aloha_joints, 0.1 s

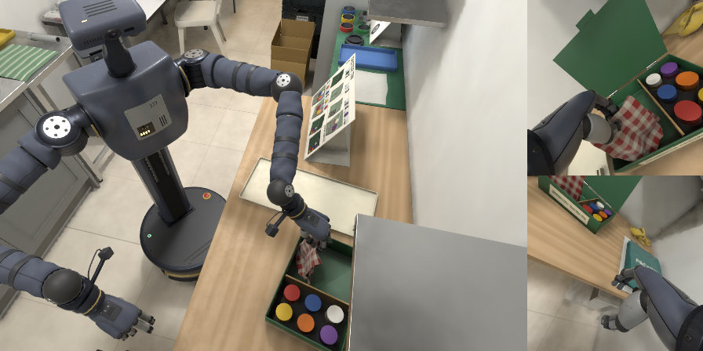R joints 61 76 -69 107 76 -48 8, 526 -343 135, 1 0 -100, 91 42 1, 60, tips 15 9 124, 23 84 125, 6 84 126, -10 40 66, -21 39 60. L joints 99 22 -117 77 57 -63 93, 702 152 153, 10 4 -99, -92 -37 -11, 0, tips 19 -47 120, 25 -61 125, 6 -58 124, -10 -43 56, -22 -42 51. Torso joints 700. Base. Camera 874 -206 1002, -44 40 -81, 67 74 0
[1.728, 0.382, -2.042, 1.345, 0.996, -1.106, 1.615, 0.00, 0.019, -0.047, 0.120, 0.025, -0.061, 0.125, 0.006, -0.058, 0.124, -0.010, -0.043, 0.056, -0.022, -0.042, 0.051, 1.061, 1.323, -1.202, 1.872, 1.332, -0.838, 0.140, 0.63, 0.015, 0.009, 0.124, 0.023, 0.084, 0.125, 0.006, 0.084, 0.126, -0.010, 0.040, 0.066, -0.021, 0.039, 0.060, 0.700, 0.000, 0.000, 0.000]

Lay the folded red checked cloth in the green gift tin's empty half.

[1.694, 0.367, -2.053, 1.305, 0.949, -1.080, 1.632, 0.00, 0.019, -0.064, 0.112, 0.021, -0.046, 0.119, 0.005, -0.047, 0.118, -0.010, -0.043, 0.056, -0.021, -0.042, 0.051, 1.061, 1.323, -1.202, 1.872, 1.333, -0.837, 0.139, 0.63, 0.015, 0.009, 0.125, 0.023, 0.084, 0.125, 0.006, 0.085, 0.125, -0.010, 0.040, 0.066, -0.021, 0.039, 0.060, 0.700, 0.000, 0.000, 0.000]
